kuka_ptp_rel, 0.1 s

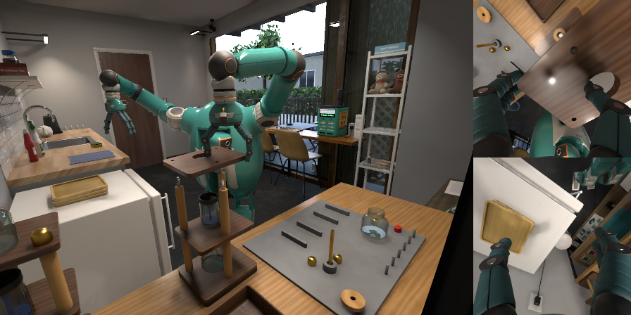R joints 75 127 -43 123 126 -99 -65, 249 -421 1157, 0 -1 -100, 0 100 -1, 126, tips 0 -75 146, 12 74 147, -12 74 147. L joints 133 57 -116 76 -48 86 -44, 515 210 1140, -5 -1 -100, 22 -98 0, 92, tips 0 56 146, 12 -53 147, -12 -54 147. Torso joints 478. Base. Camera 1098 423 1315, -91 -30 -28, -29 95 -5

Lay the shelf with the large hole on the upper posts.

R: PTP_REL {A1 0.01, A2 0.07, A3 -0.08, A4 -0.01, A5 0.00, A6 0.05, A7 -0.10}
L: PTP_REL {A1 -0.58, A2 0.55, A3 -0.14, A4 0.61, A5 -0.96, A6 -1.34, A7 -0.37}
L: GRIP(77.5)
